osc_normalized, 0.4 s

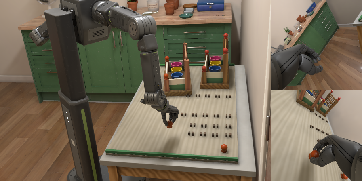R 128 -569 95, 0 0 -100, 97 23 0, 20, tips 12 22 104, 20 54 105, 5 56 105, -9 35 47, -18 35 43. L 240 494 249, -1 3 -100, -90 -43 -1, 16, tips 12 -25 105, 20 -53 106, 5 -54 105, -8 -34 56, -18 -33 50. Base. Camera -661 -1671 910, 45 79 -43, 84 -54 -10

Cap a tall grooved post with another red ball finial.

[0.222, 0.220, 0.466, 0.013, 0.003, 0.037, 0.86, 0.000, 0.000, 0.000, 0.000, 0.000, 0.000, 0.000, 0.000, 0.000, 0.000, 0.000, 0.000, 0.000, 0.000, 0.000, 0.000, 0.000, 0.000, 0.000, 0.000, 0.000, 0.62, 0.000, 0.000, 0.000, 0.000, 0.000, 0.000, 0.000, 0.000, 0.000, 0.000, 0.000, 0.000, 0.000, 0.000, 0.000, 0.000, 0.000, 0.000]
